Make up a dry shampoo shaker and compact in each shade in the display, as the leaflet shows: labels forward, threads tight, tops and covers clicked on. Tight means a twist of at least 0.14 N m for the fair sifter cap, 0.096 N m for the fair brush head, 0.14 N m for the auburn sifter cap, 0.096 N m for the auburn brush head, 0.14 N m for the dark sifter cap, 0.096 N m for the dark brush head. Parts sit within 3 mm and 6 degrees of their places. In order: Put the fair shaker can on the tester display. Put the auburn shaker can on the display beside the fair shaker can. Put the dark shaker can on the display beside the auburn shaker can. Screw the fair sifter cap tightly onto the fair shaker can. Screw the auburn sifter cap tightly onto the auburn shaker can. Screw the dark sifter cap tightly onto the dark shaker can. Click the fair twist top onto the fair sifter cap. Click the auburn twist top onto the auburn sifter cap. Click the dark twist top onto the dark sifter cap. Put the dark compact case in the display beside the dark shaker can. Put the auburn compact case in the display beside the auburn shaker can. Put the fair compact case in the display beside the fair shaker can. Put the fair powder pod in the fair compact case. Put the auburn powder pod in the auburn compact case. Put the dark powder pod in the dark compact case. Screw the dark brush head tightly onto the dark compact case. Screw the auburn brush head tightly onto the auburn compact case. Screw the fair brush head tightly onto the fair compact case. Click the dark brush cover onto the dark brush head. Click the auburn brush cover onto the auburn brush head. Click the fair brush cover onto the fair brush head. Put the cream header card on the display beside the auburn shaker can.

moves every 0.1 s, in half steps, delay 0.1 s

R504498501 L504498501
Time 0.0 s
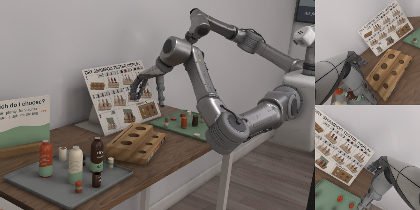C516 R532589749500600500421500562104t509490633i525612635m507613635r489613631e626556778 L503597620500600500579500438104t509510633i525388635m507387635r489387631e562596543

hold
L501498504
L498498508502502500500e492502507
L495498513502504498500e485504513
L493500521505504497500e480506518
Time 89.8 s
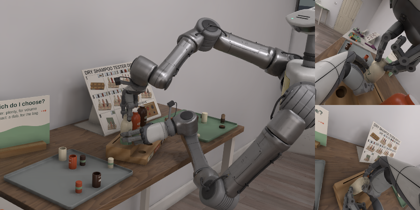C516 R483617628500600499478501597017t516534634i528568636m506566635r489545563e554538662 L485635627417537541544499590036t514476634i526423635m507423635r489454560e565654558

R506496499502532500500t503530488m499487493r500501498 Lt499466488
R506496501t503530488m499485493 Lt499465488
R504496501500506500500t503529488r500501499 Lt499465488
Rt503529488 Lt499464488i498518495m499517494
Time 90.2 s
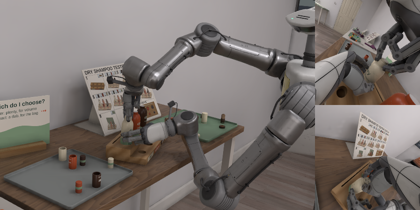C516 R484617627500600500498500600017t516534634i528567635m506567635r489546561e553542655 L485635627417537541544500590036t514476634i526423635m508423635r489454560e565655557

Rt503530488 Lt499464488
Rt502523492i496488496m500489495 Lt499472492i498514497m499513496
Rt500508498i499496499m500496499 Lt499490498i499505499m499505499
Rt500499500i500501500m499500500 Lt500501500i499500500m499500500
Rm499500500 Li500499500m500499500
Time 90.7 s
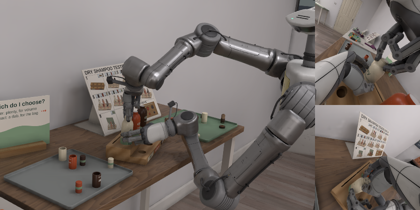C516 R484617627500600500498500600018t516533634i528567635m507568636r489546560e553543655 L485635626417537541544500590038t514477634i526423636m508422636r489454560e565655557

Ri500501500m500500499
R502498502t500500499i500501500m501501500 Lt500499500i500499500m500499500
Rt500498500i500503500m501503500 Lt500502500i500497500m500497500
Rt499494500i499507500m500507500r500499503 Lt499506500i499493500m500493500r500501503
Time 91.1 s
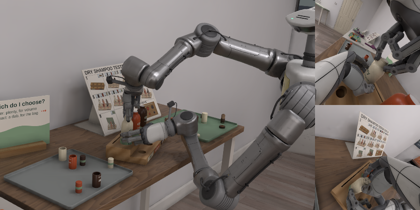C516 R484617627500600500499500600022t515531634i529570636m507570636r489546560e553543655 L485635627417537541544500590042t514479634i526421636m507421636r489454560e565655558

R504494501t499491500i498509499m500509499r500499506 L504496499t499509500i499491500m500491500r500501506
R504474501t499494500i498506500m500506500r500499506 L518490492t499506500i500494500m499495500r500501506
R507450506500498500500r500499506e506474499 L536482485t500502500r500501506
R518438531500490500500i499500500r500499505e516448536 L561472485r500501505
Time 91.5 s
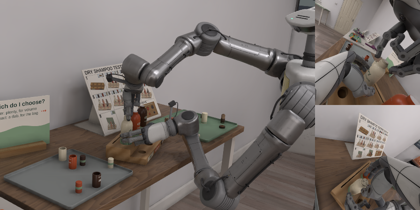C516 R484614628500600500498500600038t514524634i527578635m507578635r489545566e553542655 L487634625417537541544500590057t513486634i526413636m507412636r489455566e566655557

R532440558500478500500r500499504 L577468493r500501504
R543466585500470500500 L575474529e517504533
R549496601498466500500 L561484567e509494561
R552516606498466498500 L535496590e503486577
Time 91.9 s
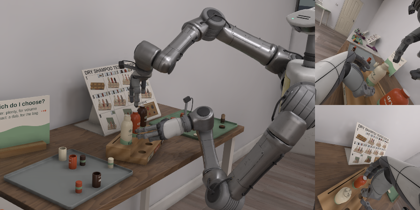C516 R490604640500600500482500598038t514523634i526578635m507578636r489544571e558529669 L501629627417537541544499590057t513486634i526413636m507413636r489456571e570657559

R553520604500464498500 L513504591e500482576
R552520600500464500500 L494508562
R552518598500464500500 L487508532
R552518598500466498500 L487504512
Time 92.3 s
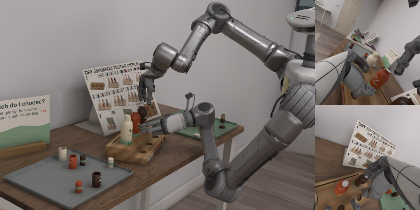C516 R500609662500600500457500590038t514524634i526578635m507578636r489544571e567524696 L502630643416537540543500590057t513486634i526413636m507413636r489456571e570654573

R552520598500466498500e572506608 L491502504
R552522598500466500500e581512606 L496500501
R554520598500464500500e590518604 L498500500
R552520600500464500500e597524599
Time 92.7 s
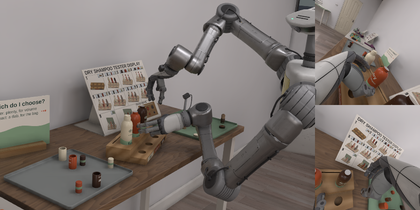C516 R511613683500600500435500576038t514524634i526578635m507578636r489544571e583525719 L500631644417537541544500590057t513486634i526413636m507413636r489456571e570653574

R552520600500464500500e603528590
R552520598498466500500e609532582
R552518598498466500500e613532570
R550518597500464500500e614530558
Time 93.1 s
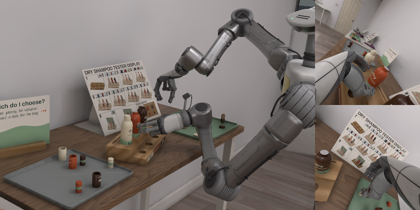C516 R521618704500600500418500557038t514524634i526578635m507578636r489544571e604530739 L500631644417537541544500590057t513486634i526413636m507413636r489456571e570653574

R550520597500464500500e612530547
R550518597500466500500e609526536
R552520600500466500500e604530529
R552518600500464502500e598530522
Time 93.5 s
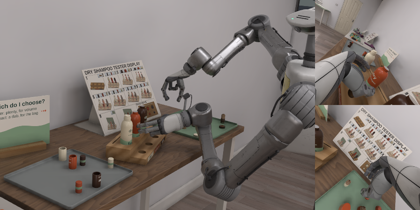C516 R532622725501600500406501534038t514524634i526578635m507578636r489544571e628536749 L500631644417537541544500590057t513486634i526413636m507413636r489456571e570654574

R552520600500464502500
R550520597500464500500
R549526595500466500500
R543542583500466500500e522514503
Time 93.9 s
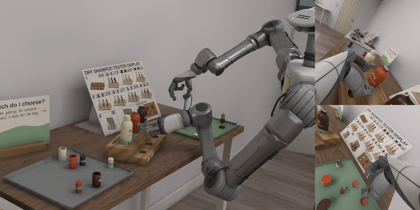C516 R542627746500600500400500508038t514524634i526578635m507578636r489544571e647540752 L500631644417537541544500590057t513486634i526413636m507413636r489456571e570653574

R538558570502468500500e499520506
R523556542502478500500
R509542514502490500500
R502526498
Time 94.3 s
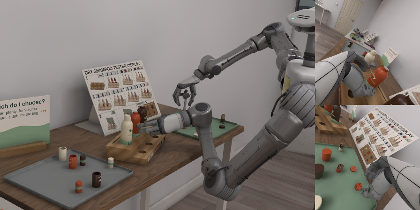C516 R548638759499600499401499489038t514524634i526578635m507578636r489544571e649543753 L500631645417537541544500590057t513486634i526413636m507413636r489456571e570653574

R503514497
R503506497
R502502498
R500500498
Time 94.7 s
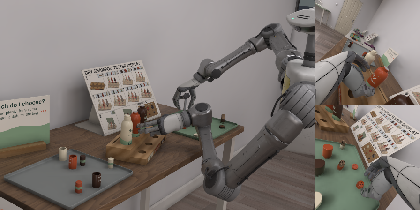C516 R548642759500600500401500489038t514524634i526578635m507578636r489544571e647544753 L500631644417537541544500590057t513486634i526413636m507413636r489456571e570653574

hold
R501498496500498500500
hold
hold
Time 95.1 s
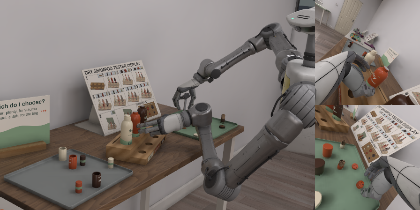C516 R548642759500600500401500488038t514524634i526578635m507578636r489544571e647544753 L500631644417537541544500590057t513486634i526413636m507413636r489456571e570653574

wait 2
R502498492
L501500496
hold
L501498496
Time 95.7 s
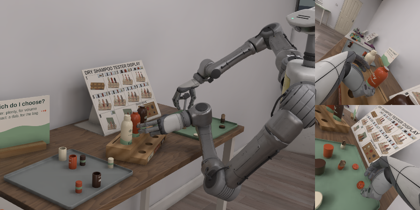C516 R548642759500600500401500488038t514524634i526578635m507578636r489544571e647544753 L500631644417537541544500590057t513486634i526413636m507413636r489456571e570653574

hold
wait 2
Re503512503
Re509524506
R503498497e511526507
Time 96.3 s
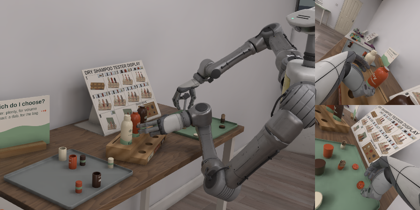C516 R548642758500600500401500488038t514524634i526578635m507578636r489544571e647545754 L500631644417537541544500590057t513486634i526413636m507413636r489456571e570653573

Re507524506
Re505524505
Re509522504
Re507520504
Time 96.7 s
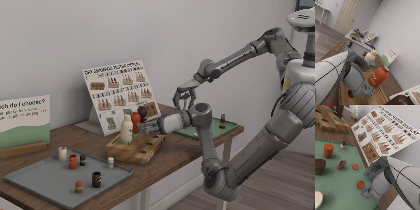C516 R548642758500600500401500488038t514524634i526578635m507578636r489544571e650550755 L500631644417537541544500590057t513486634i526413636m507413636r489456571e570653573

Re507520504
Re503524505
Re503526505
Re507526504
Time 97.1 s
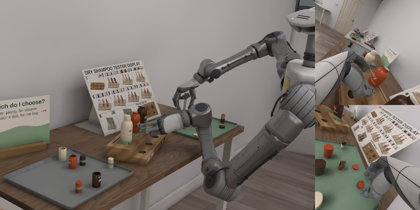C516 R548642758500600500401500488038t514524634i526578635m507578636r489544571e653554755 L500631644417537541544500590057t513486634i526413636m507413636r489456571e570653573

Re507528504
hold
hold
hold
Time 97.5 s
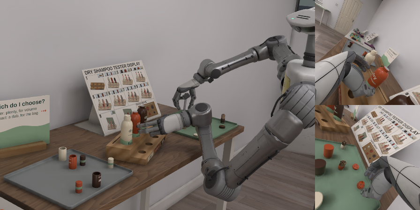C516 R548642758500600500401500488038t514524634i526578635m507578636r489544571e654558756 L500631644417537541544500590057t513486634i526413636m507413636r489456571e570653573

R499506496 L492504500
R498518498 L480508506
R498530498 L471512512
R498534498 L466512515500502500500
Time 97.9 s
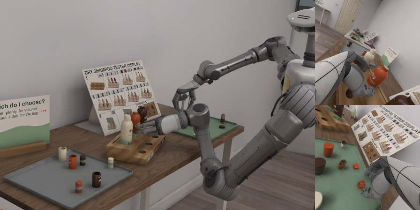C516 R548645758500600500401500488038t514524634i526578635m507578636r489544571e654559756 L497632645417537541544500590057t513486634i526413636m507413636r489456571e569653574

R498530498 L471512512
R500520498 L478508507
R503510497 L489502502500500500500
hold
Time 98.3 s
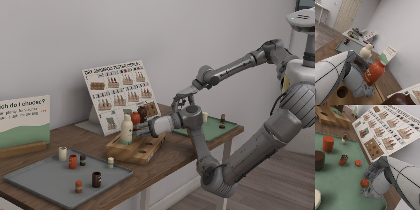C516 R547651758500600500401500488038t514524634i526578635m507578636r489544571e652563757 L491635648417537541544500590057t513486634i526413636m507413636r489456571e567651575

hold
hold
R500500498t500502500i500499500m500498500 Lt500498501i499502500m500502500
R498502498t501505500i500496500m500494500 Lt501495501i499505500m500506500
Rt501508500i500492500m500491499 Lt501492500i500509500m500509500
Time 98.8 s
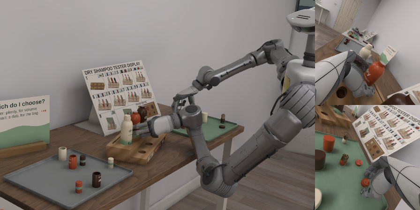C516 R547651758500600500401500488038t514524634i526578635m507578636r489544571e652563757 L491635648417538541544500590056t513485634i526413636m507413636r489456571e567651576

Rt502510500i500490500m500489500 Lt502490500i500510500m500511500
Rt502509500i500490500m500495500 Lt501494500i500506500m500506500
Rt500501500i500496500m500495500 Lt500501500i500505500m500501500
Rt500505498i499499499m500498498 Lt500495498i500503499m500503498
